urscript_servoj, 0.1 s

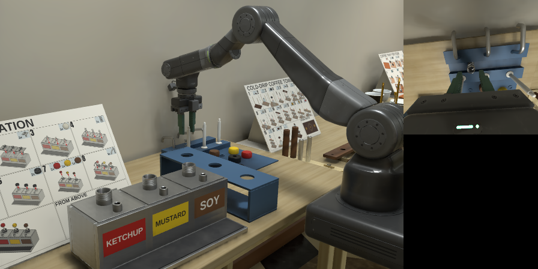R joints -1 65 42 0 73 2, 760 -55 91, 0 0 -100, -2 -100 0, 39. Torso joints 438. Base. Camera -300 997 503, 66 -70 -28, -73 -69 1
servoj([-0.0139, 1.1267, 0.7384, 0.0013, 1.2765, 0.0324])
rq_move(165)
set_torso([0.438])
set_base([0.000, 0.000, 0.0000])

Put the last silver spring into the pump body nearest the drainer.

servoj([-0.0136, 1.1326, 0.7408, 0.0014, 1.2682, 0.0321])
